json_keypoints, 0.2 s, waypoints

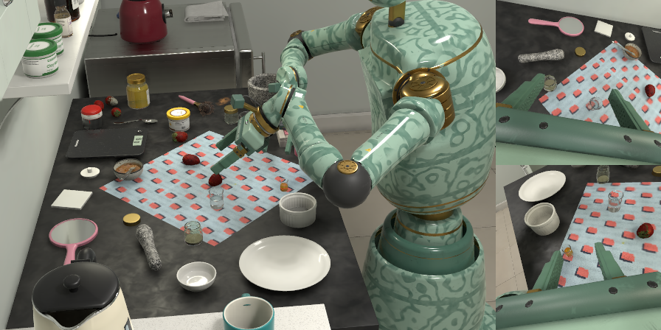R 413 -26 92, 28 77 -57, 94 -35 0, 51. L 562 171 187, 76 -10 -65, -13 -99 0, 101. Base. Camera 565 1678 1016, -4 -87 -49, -100 6 -3
{"right": {"points": [379.4, -118.4, 160.6, 380.1, -13.5, 92.4, 446.7, -38.0, 92.3]}, "left": {"points": [470.8, 183.3, 264.3, 553.7, 111.3, 186.7, 569.6, 231.3, 186.8]}, "base": [0.0, 0.0, 0.000]}

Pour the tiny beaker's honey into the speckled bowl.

{"right": {"points": [368.0, -107.0, 148.0, 365.0, -2.0, 81.7, 426.5, -19.9, 81.6]}, "left": {"points": [471.1, 183.8, 264.0, 553.7, 111.4, 186.6, 569.9, 231.3, 186.2]}, "base": [0.2, -0.1, 0.000]}
